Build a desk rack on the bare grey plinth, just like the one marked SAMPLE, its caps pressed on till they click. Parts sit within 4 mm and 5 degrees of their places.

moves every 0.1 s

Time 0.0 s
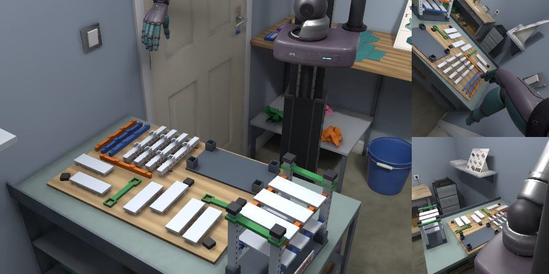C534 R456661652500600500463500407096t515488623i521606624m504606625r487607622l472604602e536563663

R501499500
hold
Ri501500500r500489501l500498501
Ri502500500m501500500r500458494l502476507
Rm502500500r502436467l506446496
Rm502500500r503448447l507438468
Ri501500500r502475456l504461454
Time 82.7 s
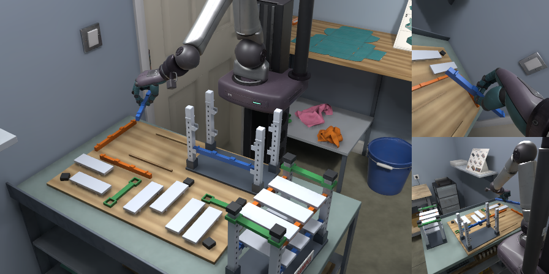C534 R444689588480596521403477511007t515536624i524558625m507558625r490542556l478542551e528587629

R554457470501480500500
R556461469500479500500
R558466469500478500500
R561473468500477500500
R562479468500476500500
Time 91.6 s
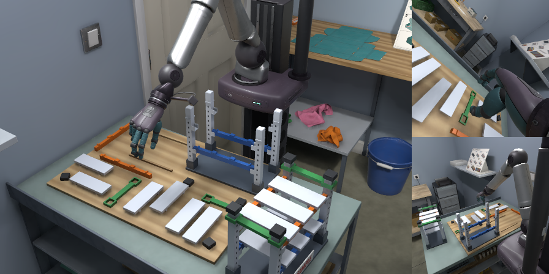C534 R446701532481598489452481414060t515509624i524585625m506584625r490540566l479539559e506597616

R427525508507504497500
R429529511507504497500
R432532514507504497500
R434535516507503497500
R437537518507503497500
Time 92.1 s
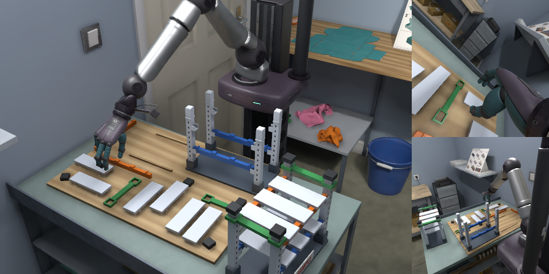C534 R419712535485599500447492416060t515509624i524585625m506584625r490540566l479539559e492610607

R443537518506502497500e465543484
R451534517505502498500e470541487
R463526513504501499500
R474518509
R485510506
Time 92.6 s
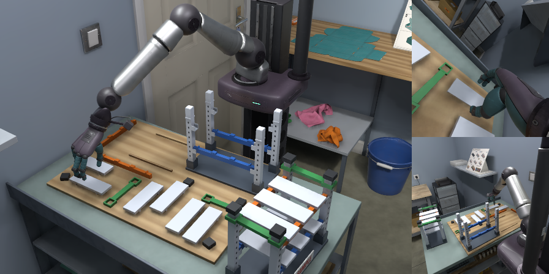C534 R401724541488599507445499416060t515509624i524585625m506584625r490540566l479539559e481624603

R492505504
R497502502500501500500
hold
hold
R501499501500500500500
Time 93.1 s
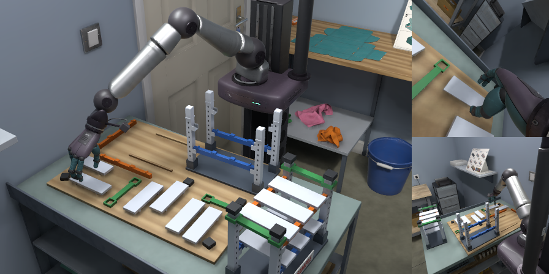C534 R398726542488599507444500417060t515509624i524585625m506584625r490540566l479539559e480626602

R501499501
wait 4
R502499501
hold
hold
hold
R501499500
hold
hold
R501507501
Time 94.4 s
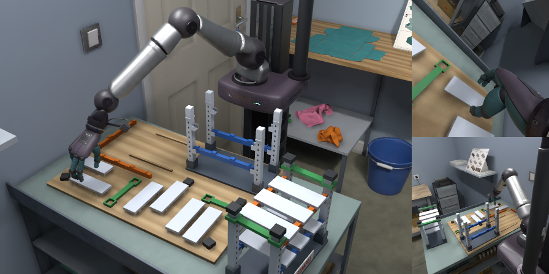C534 R399726541488599507445500417060t515509624i524585625m506584625r490540566l479539559e480626602

R501515501
R501523501
R500526501
R500524501
R501520500
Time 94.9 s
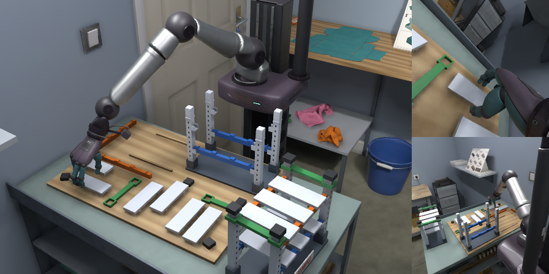C534 R399732542488599508445500417060t515509624i524585625m506584625r490540566l479539559e478630602

R501514500
hold
hold
Rt500506500i500495500m500495500
R501499501
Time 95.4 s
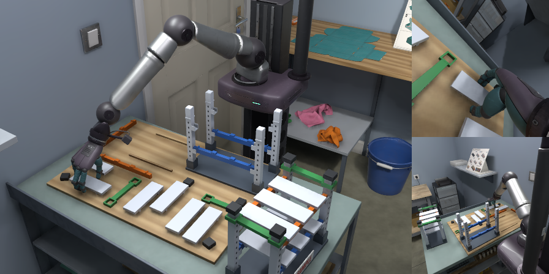C534 R399737541488599507445500417059t515510624i524584625m506583625r490540566l479539559e476632602

Ri500495500m500495500
Rt500504500i500495500m500495500
Rt500504500i500495500m500495500
Ri500495500m500495500
Rt500499500i500498500m500500499
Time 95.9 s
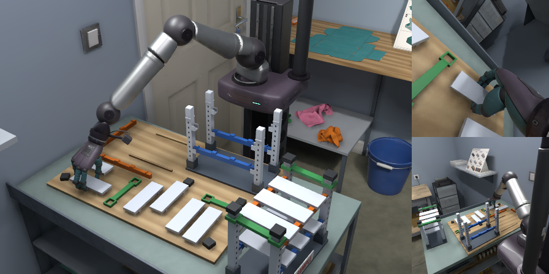C534 R399737541488599507445500417046t515516624i524577625m506577626r490540566l479539559e476632602

Rt500505499m500498499
Rt501511498i499496499m500496498r500500497l500500497
Rt501516498i499494499m500493499
R501498501t501514498r500500497
R501490501t500514498i500492499m500492499r500500497l501501498
R503480500500499500500r500500497l501501498
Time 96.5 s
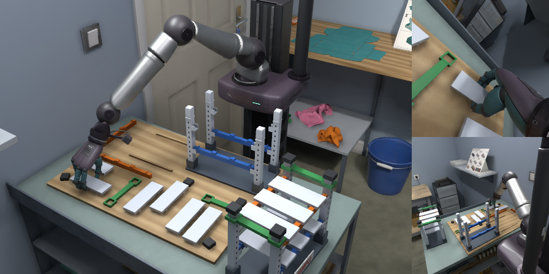C534 R399737541488599507445500417043t515518624i523576625m507576625r490540563l479539557e476632602

R510466499501496501500l501501498
R520456496502492501500t501514498m499492498r500500497l500500498
R536452493504487502500
R550453490505482502500r500501497l500500498
R561457488505478502500
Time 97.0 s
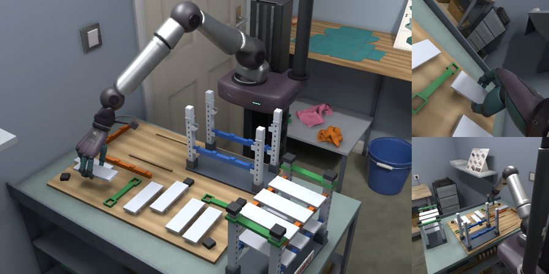C534 R407722540485599509454501411043t515517624i524575625m506575625r490540558l479540553e484620604

R566461488505476501500
R570465488504474500500i499493499r499501499l500501499
R571469488503474499500
R573472489502474499500e525472518
R573474491502475499500r500501499l500501499
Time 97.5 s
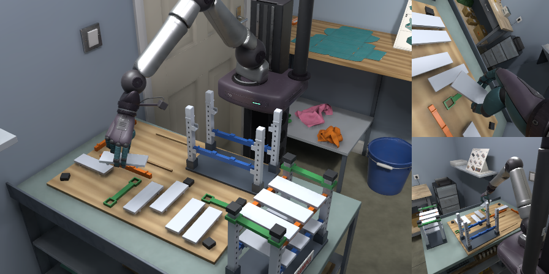C534 R430710535482598509482505402043t515517624i524575625m506575625r490542557l478541552e494606612

R575475493501475498500
R575477495501475498500
R576478499500475497500
R576480502500475498500
R576481506500475498500
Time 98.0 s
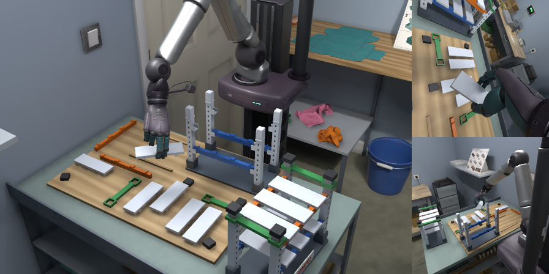C534 R462700533481598503519507402043t515517624i524575625m506575625r490542556l478542551e503598620

R575483511500474498500
R573486517500474498500
R571490524500474497500
R564496532500474497500
R557503540500473497500
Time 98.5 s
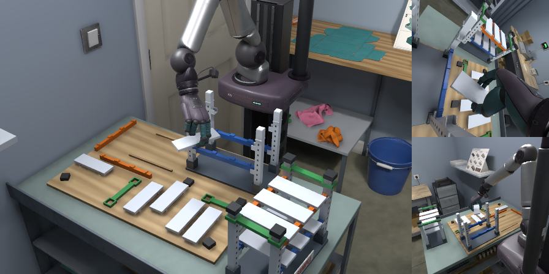C534 R490695539483599497551506414043t515517624i524575625m506575625r490542556l478542551e511592629

R545513548499473497500
R533521553498474496500
R520527554498476496500
R511528550498479496500e487503511
R505524540498484497500e487504506
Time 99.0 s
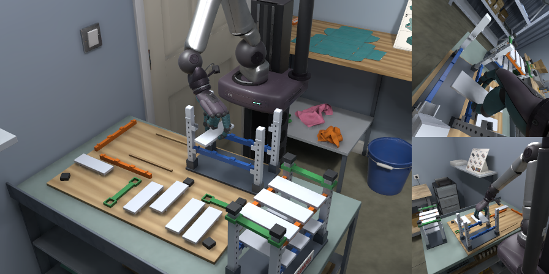C534 R503702558489599490577502436043t515517624i524575625m506575625r490542556l478542551e511590637

R502518529499489498500
R501511518499493499500
R500506510
hold
hold
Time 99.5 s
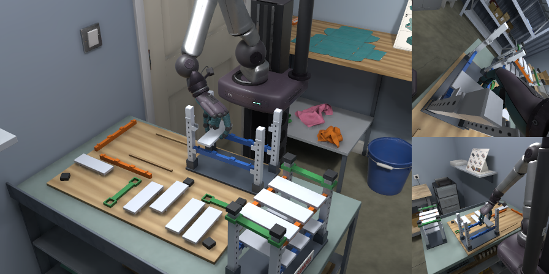C534 R503707565492599488583500444043t515517624i524575625m506575625r490542556l478542551e508591638

hold
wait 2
R500504501499500500500
R500508501498499500500
R500512501
R500513501
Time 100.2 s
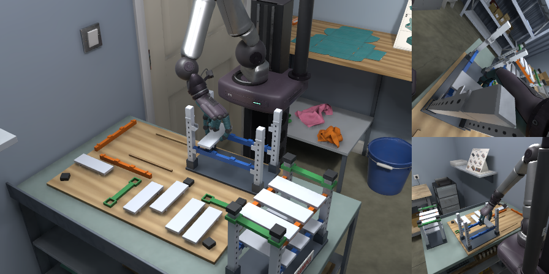C534 R503709565493599487583499445043t515517624i524575625m506575625r490542556l478542551e506592637

R500513501499500500500
R500513501
R500509501
R500506501
hold
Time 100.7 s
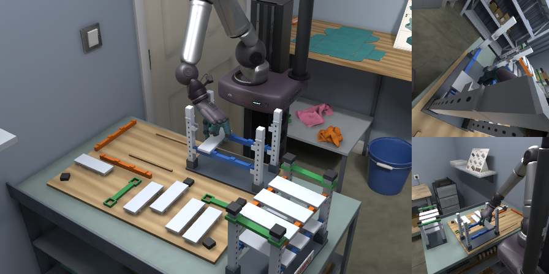C534 R503714565493599486583498445043t515517624i524575625m506575625r490542556l478542551e501594636

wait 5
R500500501
hold
hold
Rt500507499i500497500m500496499
Rt500499500i500499500m500499500
Rt500498500i500502500m500502500
Rt500496500i500504500m500504500
Rt500495500i500506500m500506500r500499502l500499501
Rt500496500m500505500r500497503l501498505
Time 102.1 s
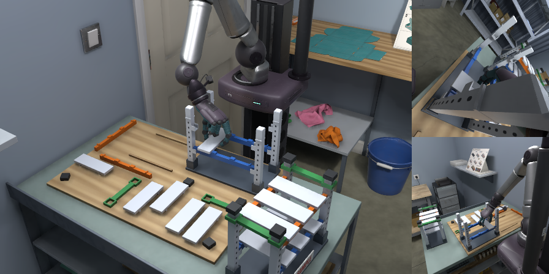C534 R503714565493599486583499445053t515512624i524581626m506580625r490542557l478542552e501595636

Rt500498500r500498506l500498503
Rm500501500l501498505
R501495502t500501500r500500503l500499504
R502486503r500500502l501499504
R503478498500500501500t500498500i500502500m500502500r500500502
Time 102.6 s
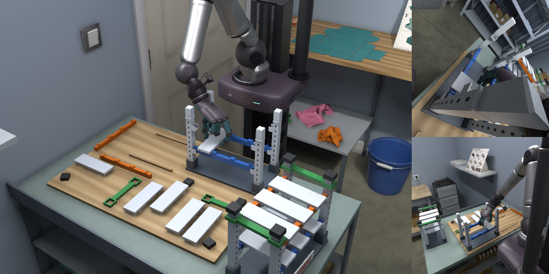C534 R503713565493599486583499445055t515512624i524582625m506582625r490540563l479539558e502594636

R504472487501500502500r500500502
R504474469501500503500i500502500m500502500r500500502l500500501
R503481450502501503500r500500502
R499490436503500502500
R493499428504500500500
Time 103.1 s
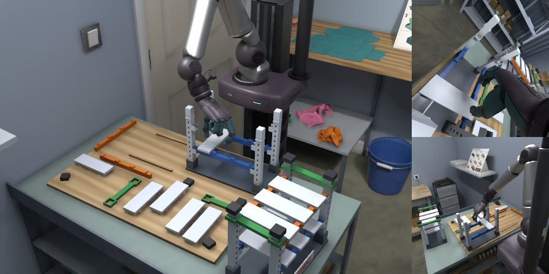C534 R504705550489599489583503445060t515509624i524584625m506584625r490540566l479539560e506593632

R484507427503499498500
R475513429503499497500
R467518433502500496500
R462522437502500496500
R460526440502501496500
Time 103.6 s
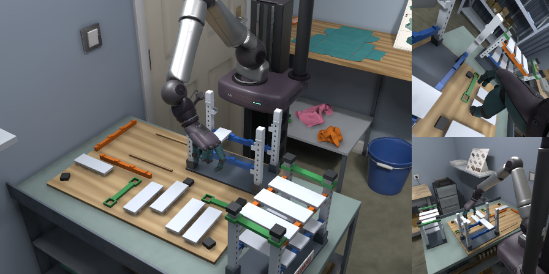C534 R494711523494600493584501445060t515509624i524584625m506584625r490540566l479539560e493607611

R458529442502501496500
R459530446503501496500
R462529451503501497500
R469525461504500498500
R478519472503500499500
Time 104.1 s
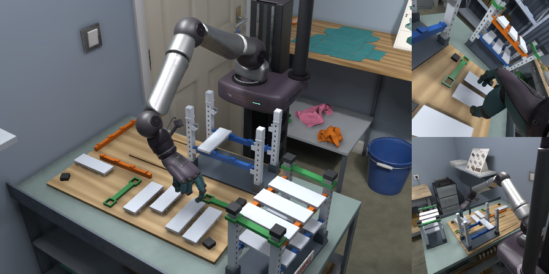C534 R480721505499600498583499445060t515509624i524584625m506584625r490540566l479539560e485631593

R486512483
R492506491
R496502496
hold
hold
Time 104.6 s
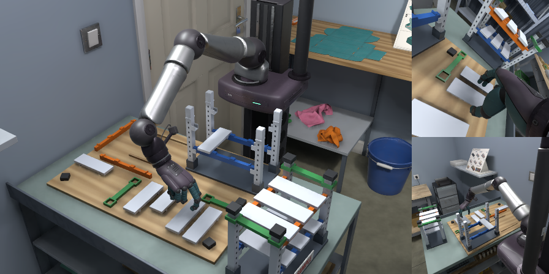C534 R477724500499600499583500445060t515509624i524584625m506584625r490540566l479539560e485639588

hold
hold
R500507501
R500515501
R500523501
R500525501
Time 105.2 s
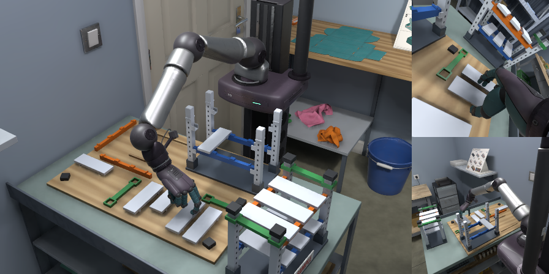C534 R477729500499600499583500445060t515509624i524584625m506584625r490540566l479539560e484641587

R500524501
R501521502e500512494
hold
R500507502
R496502504
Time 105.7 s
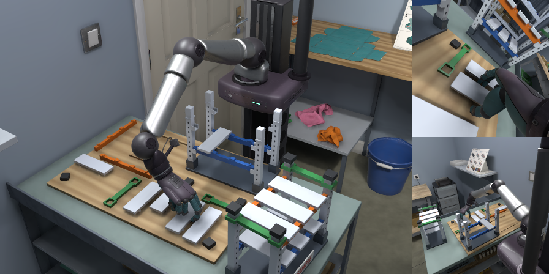C534 R477735500499600499583500445060t515509624i524584625m506584625r490540566l479539560e484644585

R493500506
R491500507
R490499508
hold
R495499504
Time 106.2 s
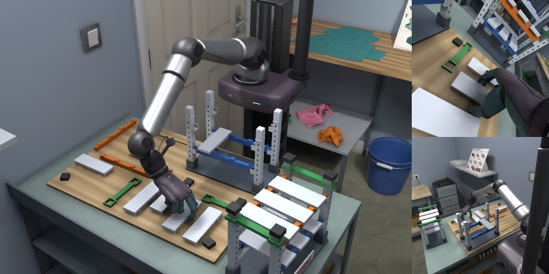C534 R474736502499600499583500445060t515509624i524585625m506585625r490540566l479539560e482645587

hold
hold
hold
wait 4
R501498502
hold
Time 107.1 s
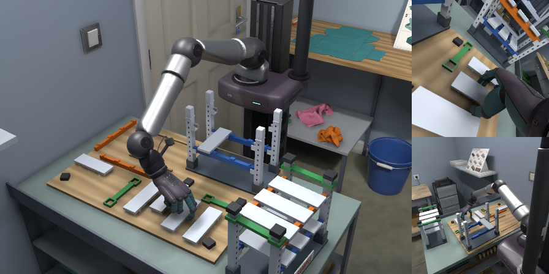C534 R473736502499600499583500445060t515509624i524584625m506585625r490540566l479539560e482645587

hold
hold
hold
R502500499
R504501498500501499500
R504503498
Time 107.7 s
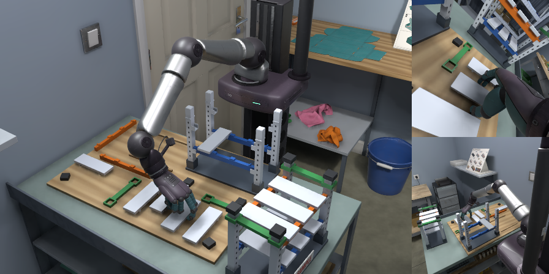C534 R474736502500600499583500444060t515509624i524584625m506585625r490540566l479539560e482645587

R503504499
R501503500500500500500
hold
hold
R500500501t500505500i500495500m500495500
hold
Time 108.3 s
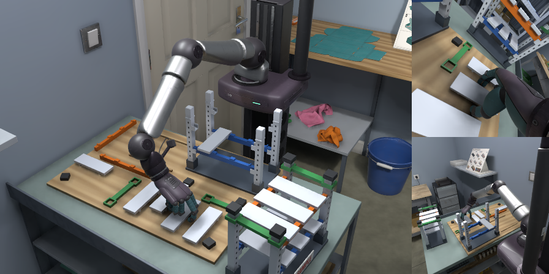C534 R474737502500600499583500444059t515510624i524584626m506584625r490540566l479539560e482646586

Rt500505500i500495500m500495500
Rt500504500i500495500m500495500
Rt500504500i500495500m500495500
Rt500504500i500495500m500495500
Rt500499500i500498500m500498500
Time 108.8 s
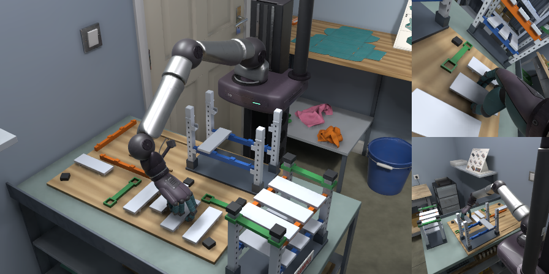C534 R474737501500600499583500444046t515515624i524576626m506576626r490540566l479539560e482646586

Rt500505499i500498499m500498499
Rt501511498i499496499m500496498r500500498l501500498
Rt501516498i499494499m500494498r500500497
R501497501l501500497
R501490501i500492499m500493499r500500497l501500497
R501480502r500500497
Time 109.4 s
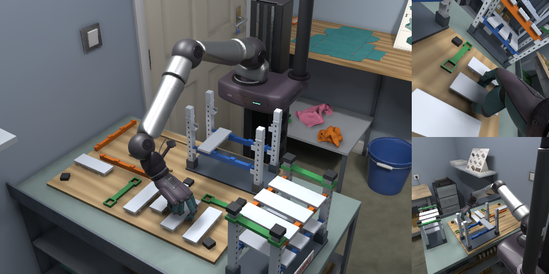C534 R474737501500600500583500444043t515517624i524576625m506576625r490540563l479539557e482645586

R504468507r500500497l500500498
R509458515501500500500t501514498r500500497l500500498
R520454528
R529454539r500501497l500501498
R536457548501499500500
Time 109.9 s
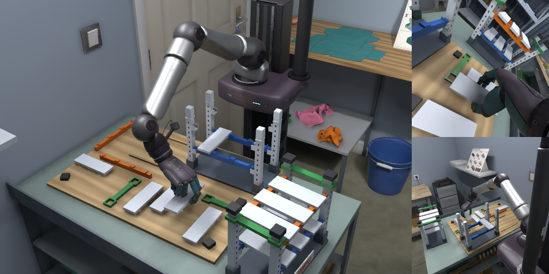C534 R478724506500600500583500444043t515517624i524575625m506575625r490539559l479539554e485631593

R540459552
R542462554r499501499l500501499
R543466555500499500500
R545471557e530451543
R546478559r500502499l500501499
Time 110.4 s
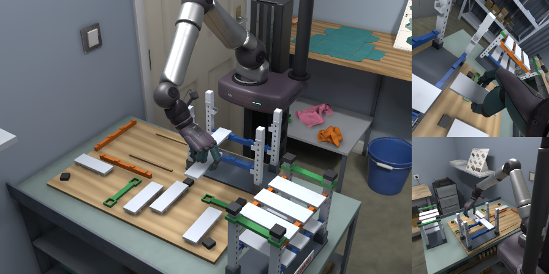C534 R493709526500600500584500445043t515517624i524575625m506575625r490541557l478541552e493608610

R547486560
R547494560
R544501555
R539506548500501499500
R530508537
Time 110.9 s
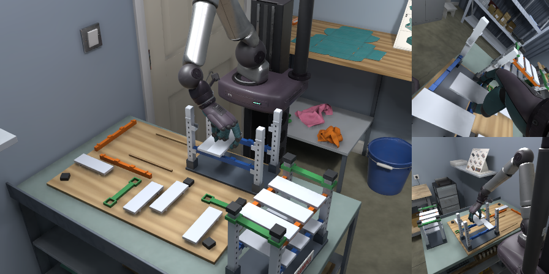C534 R510705548499600500584500445043t515517624i524575625m506575625r490543556l478542551e504595625

R521507526
R512504516
R506502509
hold
hold
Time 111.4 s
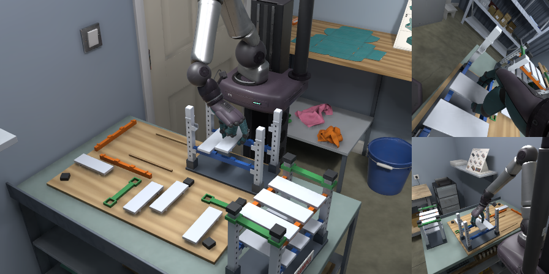C534 R517707556500600500583500445043t515517624i524575625m506575625r490543556l478542551e506593629

hold
hold
R501503501
R501508501499501501500
R501512501
R501514501
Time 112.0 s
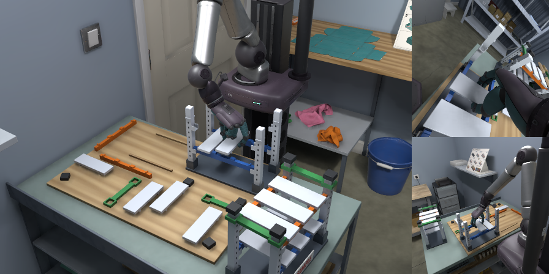C534 R517710556500600499583500444043t515517624i524575625m506575625r490543556l478542551e505594628

R501513501499500500500
R500513501
R500510502
hold
hold
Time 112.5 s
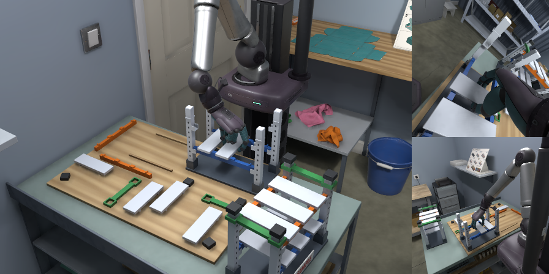C534 R517714556500600499583499444043t515517624i524575625m506575625r490543556l478542551e502596626

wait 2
Rt501507499i499496500m500496499
Rt501500500i500499500m500499500
Rt500498500i500502500m500502500
R500500501t500496500i500504500m500504500
Rt500495500i500506500m500507500r500499502l500499501
Rt500496500m500505500r500497503l500500503
Rt500498500r500498506l500499503
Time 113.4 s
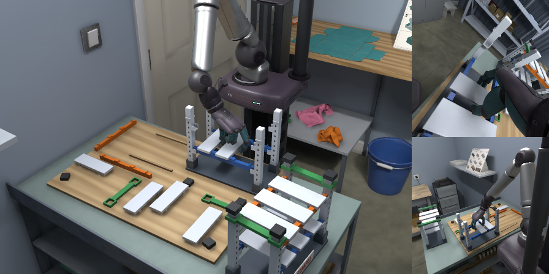C534 R517714556500600499583500444055t515511624i524581625m507582625r490541558l478541552e502596626

Rr500499504l501498506
R501495501t500501500r500500503
R501487501r500500502
R499478497t500498500i500503500m500502500r500500502l500500502
R495473491r500500502
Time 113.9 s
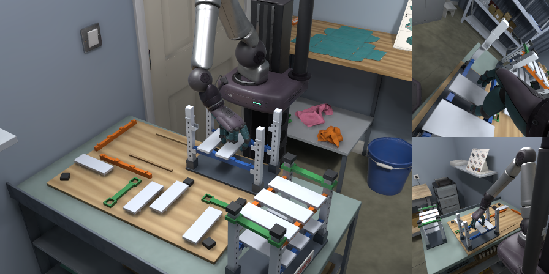C534 R517712556500600499583499444056t515511624i524582625m507583625r490540563l479539558e504595627

R489477478500499500500r500500502
R482486461500499499500r500500502
R476498447l501500501
R473507438501499499500r500500501
R473514435e475535449
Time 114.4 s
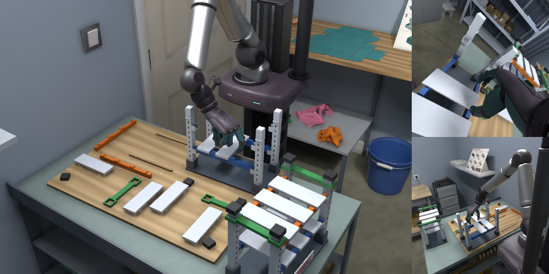C534 R511707541501600499584499445060t515509624i524585625m507584625r490540566l479539560e500599620

R474518434e478539447
R475522434e482543447
R475524435e484547448
R475526435
R475526436
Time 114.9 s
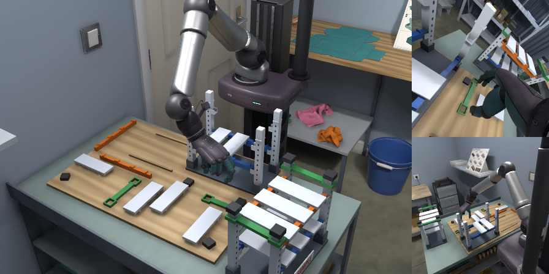C534 R501715515501600500584499446060t515509624i524585625m507584625r490540566l479539560e493616599

R476526440
R478524446499501501500
R482520457
R487514468
R492509480
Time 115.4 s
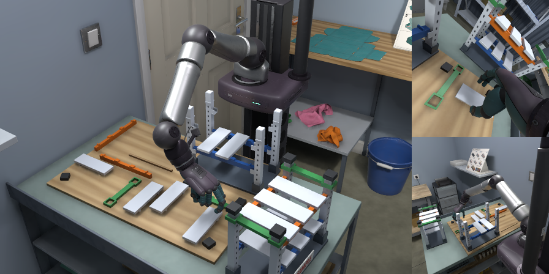C534 R493724495501600500584499445060t515509624i524585625m507584625r490540566l479539560e491635584

R495504489
hold
R498500499
hold
hold
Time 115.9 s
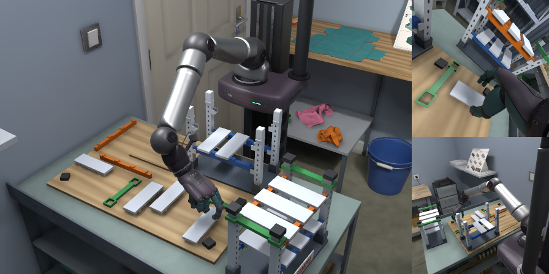C534 R492726492500600500583500445060t515509624i524585625m507584625r490540566l479539560e491639581

hold
hold
R500507501
R500515501
R500522501
R500525501
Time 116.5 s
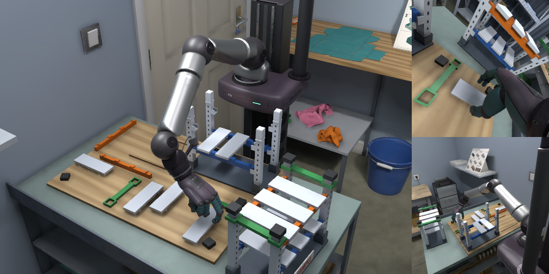C534 R492730491500600500583499445060t515509624i524585625m507584625r490540566l479539560e491641581

R501524502
R501520502
R500513502
hold
hold
